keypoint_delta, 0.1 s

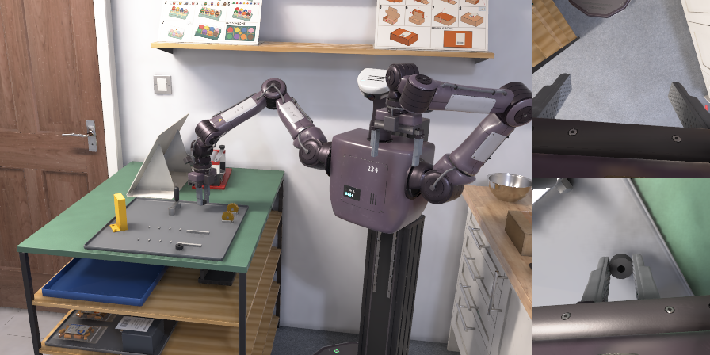R -227 739 1861, 0 100 0, 61 0 79, 24. L 345 395 1331, 0 100 0, 74 0 -67, 110. Base. Camera 779, 1 33 95, 100 -2 0

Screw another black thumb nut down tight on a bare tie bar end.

R505476507517500517484500483 L500500500499500500499500500 B500500500
